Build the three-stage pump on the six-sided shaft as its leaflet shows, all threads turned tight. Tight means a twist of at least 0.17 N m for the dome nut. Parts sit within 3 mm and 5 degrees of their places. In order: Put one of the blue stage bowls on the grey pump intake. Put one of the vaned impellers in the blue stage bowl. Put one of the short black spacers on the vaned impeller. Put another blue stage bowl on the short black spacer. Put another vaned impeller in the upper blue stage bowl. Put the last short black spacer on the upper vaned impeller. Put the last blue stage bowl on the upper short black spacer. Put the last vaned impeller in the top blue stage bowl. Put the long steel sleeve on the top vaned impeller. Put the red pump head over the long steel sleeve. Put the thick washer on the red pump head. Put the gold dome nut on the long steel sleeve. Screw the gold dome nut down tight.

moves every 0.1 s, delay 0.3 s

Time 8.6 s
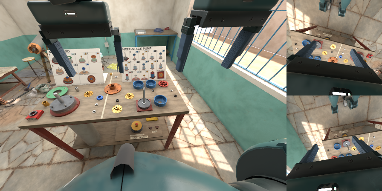C543 R535524303499600500401499485110e604486278 L471528305500600500401500485110e404487273

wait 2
L500501502501500500500
L500503506502500499500
L500505509503501498500
L500507513504501497500
L501508517506501497500e495510505
L501510520507501496500e494513507
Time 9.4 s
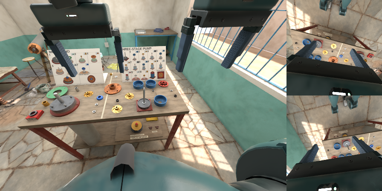C543 R535524303499600500401499485110e604486278 L471529307501600503401502485110e403488273

L501511523509502496500e492514506
L500512526510502495500e492515506
L500512529511502495500e491517506
L500512532513503495500e490519506
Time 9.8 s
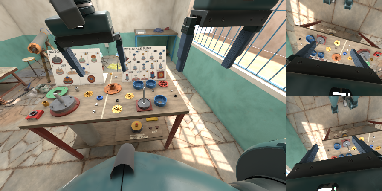C543 R535524303499600500401499485110e604486278 L472534315507599513401509488110e401493276

L500513533515503494500e489521505
L499513535516503494500e488523504
L499512536517504495500e488525504
L498510536518505495500e488526503
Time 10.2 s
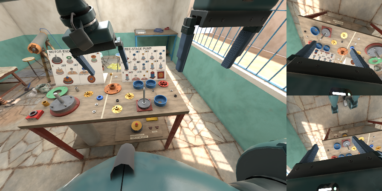C543 R535524303499600500401499485110e604486278 L472539329516594531402519494110e397502278

L497510535519506495500e487528501
L496509534521506496500e486530499
L496506532522506497500e487530498
L495505528523507498500e487532496
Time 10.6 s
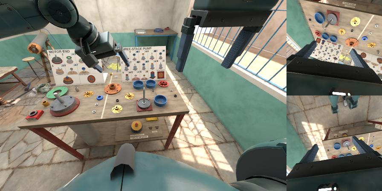C543 R535524303499600500401499485110e604486278 L471544345526581553404526508110e391513280

L494504525524508500500e486532493
L494503520525508501500e487531491
L494500516525509503500e487531489
Re501500500 L493499511526509506500e488530487
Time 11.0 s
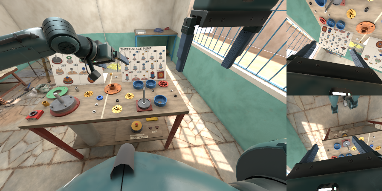C543 R535524303499600500401499485110e604486278 L469546357535558573406523527110e386527278

L492498506527509508500e489530485
L491498501528509511500
L491497497528509514500
L491497492528509517500
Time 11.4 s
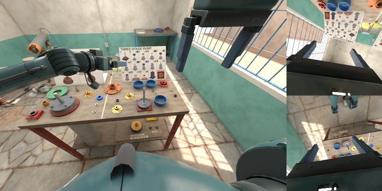C543 R535525303499600500401499485110e604486278 L466546362543530585411501545110e381540273

L491499489528508520500
L491502486528507523500
L492505484528507526500
L493509482527507528500
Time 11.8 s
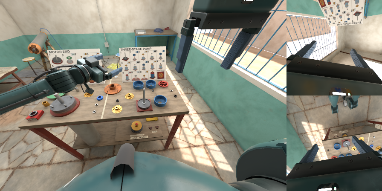C543 R535525303499600500401499485110e604487278 L462546359551505586422460548110e376549264

L494513480525507530500
L495518479524507531500
L495524479523507532500
L495530478521508533500
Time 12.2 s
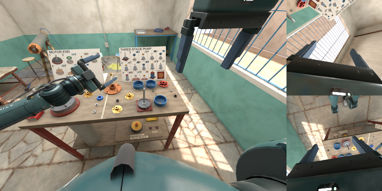C543 R535525303499600500401499485110e605487278 L459550351560494580453417529110e373555254

L494533477518508534500
L493536478517508534500e494497481
L492539478515509534500e495500481
L489542478513510534500e496499482
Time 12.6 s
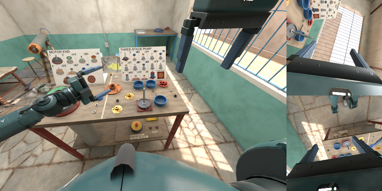C543 R535525303499600500401499485110e605487278 L457562342570503571502400502110e370557244

L486542480512510533500e496496483
L483541481510510532500e497496485
L481540481508509531500e497496485
L479538482507509529500e497495486
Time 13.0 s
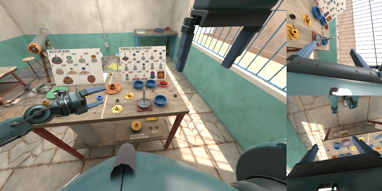C543 R535524303499600500401499485110e604486278 L452579332573525564549416477110e368556236

L477535483506510528500e498494488
L477532484505509526500e499495490
L477529485504508524500e499495491
L477526487503508522500
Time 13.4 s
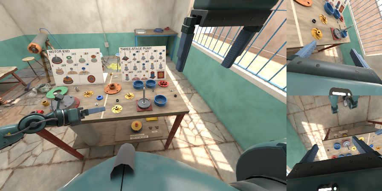C543 R535524303499600500401499485110e604486278 L443596324564549559576449460110e367554230

L477521489502507520500
L479518490501506518500
L482515491501506515500
L484512492500505513500
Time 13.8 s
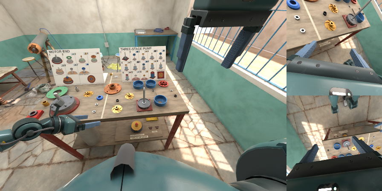C543 R535524303499600500401499485110e604486278 L433607319551566555583478449110e367551226

L486510494500504511500
L490507496501503508500e500500496
L493504497500502505500e501502498
L497502499
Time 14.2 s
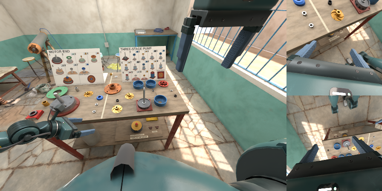C543 R535524303499600500401499485110e604486278 L425613315541575552581496442110e366549225

L499501500500500501500
hold
hold
hold
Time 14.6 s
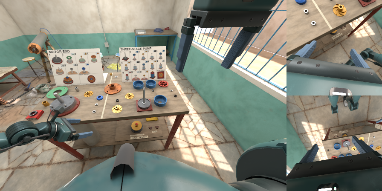C543 R535524303499600500401499485110e604486278 L423614315538577552580500441110e366549224

B504502496
B514506488
B527511477
B540516466
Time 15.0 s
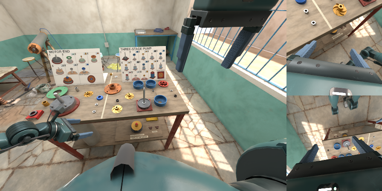C543 R535524303499600500401499485110e604486279 L423614315538577552581500441110e366549224

B549520458
B554522454
L500500501 B556522452
B555521452
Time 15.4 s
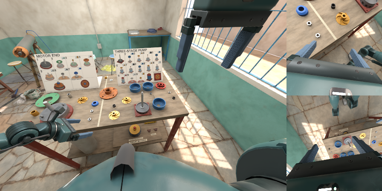C543 R535524303499600500401499485110e604486278 L423614314538577552581500441110e366549224

B551519456
B543517463
B533513471
B521509481
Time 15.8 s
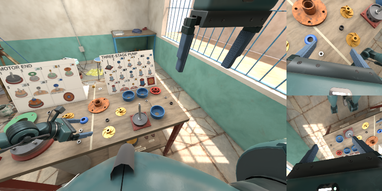C543 R535524303499600500401499485110e605486278 L424614314538577551581500441110e366549224

hold
hold
hold
hold
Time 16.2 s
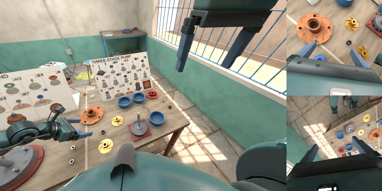C543 R535524303499600499401499485110e605486278 L424614314538577551581500441110e366549223

hold
hold
hold
R498504504499502499496 L493500500500500500460
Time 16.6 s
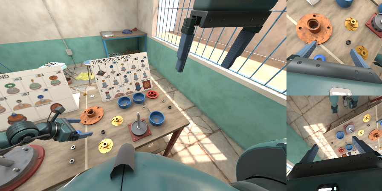C543 R535524303499600500401499485110e604486278 L424614314538577552581500441110e366549224

R495510509498505499500 L484500499499500500460
R491518515497510499500 L470500499499499501460
R488525520496514500500 L458500498499499501460
R486528523495516500500e485500517 L451500498498499501460
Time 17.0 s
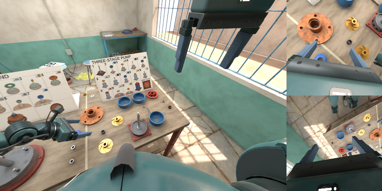C543 R534526305500600498401500488110e603486280 L420614314538577551581500441097e366547223

R485528524494517500500e484501517 L447500498498499502463
R486527523495517501500e485504518 L446500497498499502500
R487527523495517502500e487506518 L447499497498499502500
R487526522495518502500 L450499498498499501500
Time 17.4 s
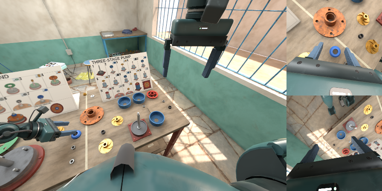C543 R528538314499600490401500512106e596486287 L400614313535579550582500442061e365539219

R487525522495518502500 L454500498498499501500
R487524521495517503500 L466500499
R488524521495517503500 L479500499499499501500
R489524520495518503500 L491500499
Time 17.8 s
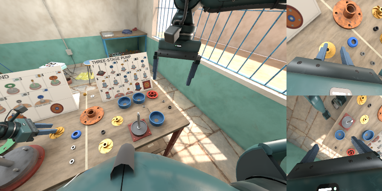C543 R522550324493598483407500538106e591490295 L378615312533581548582499443042e365537218

R489524520495518503500e491510512
R488524520496517504500e491510511
R488523521496517504500
R489522521496517505500
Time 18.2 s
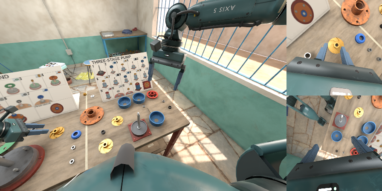C543 R517560333484596478421501561106e586495302 L372614312532582547583500444042e365537218

R489523521497518505500e498519512
R489523520497518505500e501522511
R490523520497517505500e500521510
R490523521498517505500
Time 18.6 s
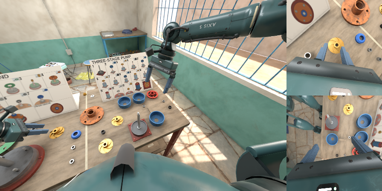C543 R511572344470593478442500582106e584502307 L372614312532582547583500444042e365537218

R489524521498518505500
R489524521498518506500
R489524521499517506500
R489525522499517506500
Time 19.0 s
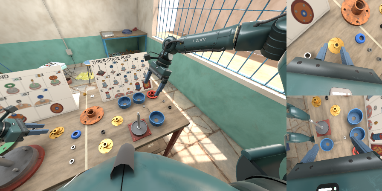C543 R507580352460590483463500593106e583510311 L372614312532582547583500444042e365537218

R488525522499518506500
R488525523500518506500
R489526523501518506500
R489528524501517506500
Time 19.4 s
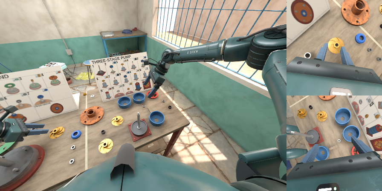C543 R502591361448585493488501599106e581518315 L372614312532582547583500444042e365537218

R488528525501517506500e486517507
R487528524501517505500e484518507
R488526523501516505500e485520506
R492520518501511504500
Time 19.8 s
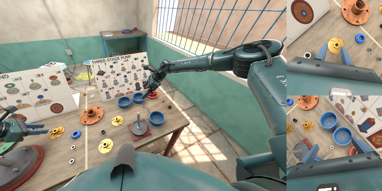C543 R497603372441580509515500599106e576526317 L372614312532582547583500444042e365537218

R495513511501507502500
R497506505
hold
hold
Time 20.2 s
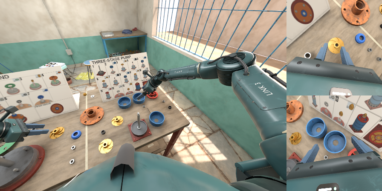C543 R493613379439577520532500595106e571534319 L372615312532582547583500444042e365537218

hold
R496506500
R491513499
R490520499
R492524499
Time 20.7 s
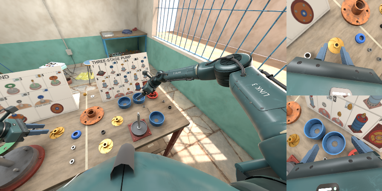C543 R493613380439577521533500595106e570535320 L372615312532582547583500444042e365537218

R496523500
R497518501
R499510501
hold
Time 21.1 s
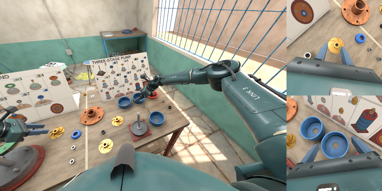C543 R489622379439577520532500595106e566542320 L372615312532582547583500444042e365537218

hold
R500499499500501500476
hold
hold
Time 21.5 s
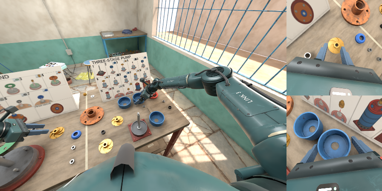C543 R489626380439577521532500595106e565545320 L372615312532582547583500444042e365537218

R501500501
hold
hold
hold
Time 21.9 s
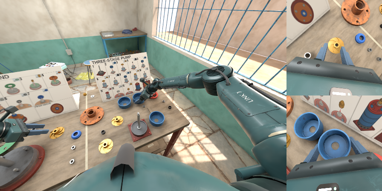C543 R489626379440577521533500594091e565544320 L372615312532582547583500444042e365537218

hold
R500493500
R501484499500499500500
R503469494 L500500500
R508460486500498500500
R513456477500498501500
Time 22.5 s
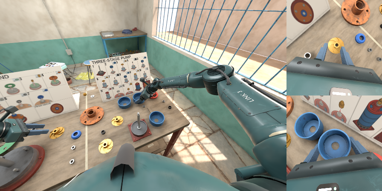C543 R489623379440577521533500595091e566542320 L372615312532582547583500444042e365537218

R517458469500497501500
R518459465500497500500e529456484
R518460465500497500500e526458481
R517463462500497500500
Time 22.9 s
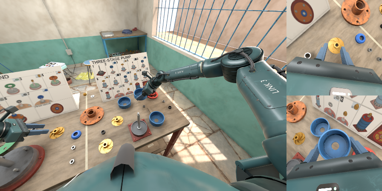C543 R494606370439577519530500595091e577525317 L372615312532582547583500444042e365537218

R516466458500497500500e529471476
R514472454500497500500e531480475
R512477451500496500500e531487475
R510482449e529491475
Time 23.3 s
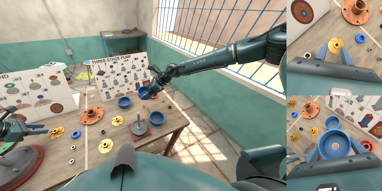C543 R502590354438577517526500597091e589508308 L372614312532582547583500444042e365537218

R508486448500497500500e525494477
R501490447500496500500e517495482
R491492451500497500500e506495491
R475497469500497500500e487498509
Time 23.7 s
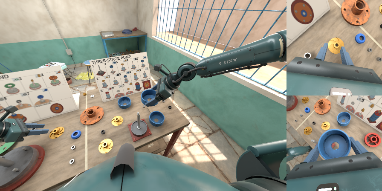C543 R507582332437577514522500598091e601503297 L372614312532582547583500444042e365537218

R462501487500497500500e473504524
R466504498e476510524
R478502502e486513516
R490500502
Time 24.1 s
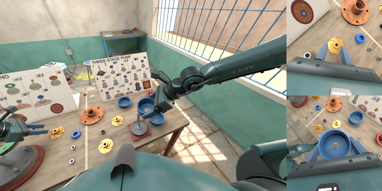C543 R497581317437577511517500599091e597502300 L372614312532582547583500444042e365537218

hold
hold
hold
R500504499e501505502 L507499500
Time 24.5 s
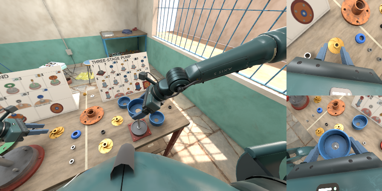C543 R491581318437577510516500599091e593505304 L372614312532582547583500444042e365537218

R500510499e502513505 L514501501
R500521500e501522509 L515513505
R500531501 L512526510
R500541501 L507527509
R501547501 L503519504500500500472
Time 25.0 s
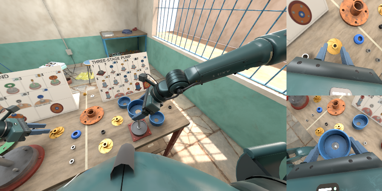C543 R491585318437577510516500599091e593510306 L376615313532582547583500444042e365539219

R501548500501500501500 L501509501
R501545500e499540506
R501534500
R500522499
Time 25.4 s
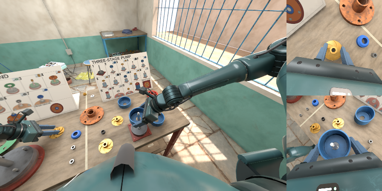C543 R491606318436577510516500599091e592527311 L379625315532582547583499444031e366546222

R501513500
R501510500500500499511
hold
hold
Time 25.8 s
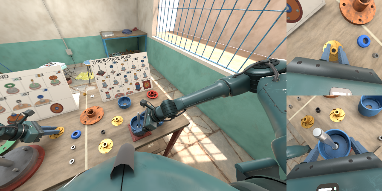C543 R491618318436576510516500599091e591537312 L379625315532582547583500444024e366546222

R500501500
hold
hold
hold
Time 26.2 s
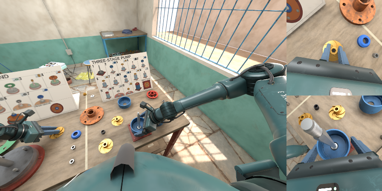C543 R491619318437577510516500599102e591538312 L379625316532582547583500444024e366546222

hold
R500500499
L500499500
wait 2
R502494499 L500492500500501500500
R504486499 L502484499
R508473499 L511475499501503500500
R512465500500500500504 L522469500500506500500
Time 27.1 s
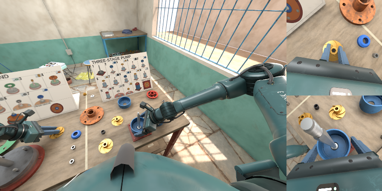C543 R491619318437577510516500599102e591538312 L379625315532582547583500444024e366545222

R523469508e524473483 L534470500500507500500
R534480517e533487476 L545474500500507500500
R541492523499499500500e537504472 L550477500500508500500
R543503524499499500500e536518471 L550477500500509499500
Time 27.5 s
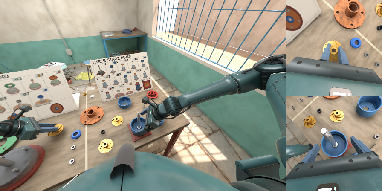C543 R496607318437577511516500599106e598527308 L385613316535582545579500439024e365540220

R540512520e529522474 L550477500500509499500
R536516516e520515480 L550477500500508500500
R526514511500499500500 L549477500500509500500
R516509506 L549477500500509499500
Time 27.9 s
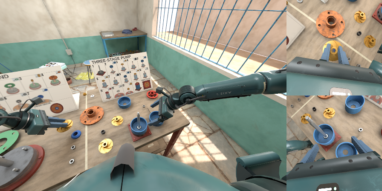C543 R513605328437577511516500599106e613532296 L407603315540582541571500430024e365542222

R507505503 L549478499500509499500
R502501501 L549477500500509500500
L549477500500509500500
L550478500500509499500e513518542
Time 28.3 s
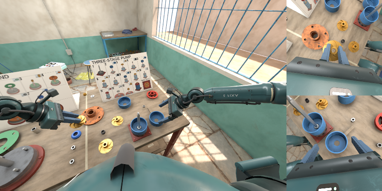C543 R523610333437577510516500599106e616535292 L428593315545582535561500421024e367551231

L550479500500509499500e517515545
L550481500500509500500e522513548
R500500500 L552487499500508500500e526512547
L553494499500507499500e530511545
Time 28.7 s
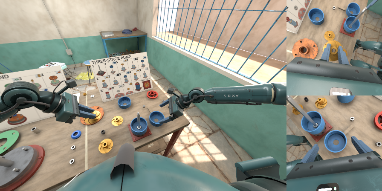C543 R523610333437577510516500599106e616535292 L450583315550582529550500413024e373560250

L551500500500507499500
L546504500500506500500
L534504500500504500500
L520503500500503499500
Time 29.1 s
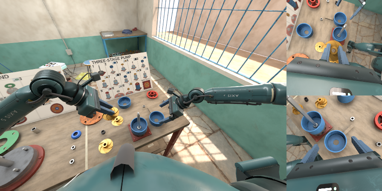C543 R523611333437577510516500599106e616535292 L472579315553582522539500408024e385565270

L508501500
hold
hold
hold
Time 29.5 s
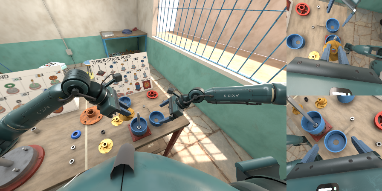C543 R523610333437577510516500599106e616535292 L485581315554582519534500406024e393567276

R497504501 L506500502
R493509501 L512502504
R490516502 L519503507501499501500
R488520503 L522503508
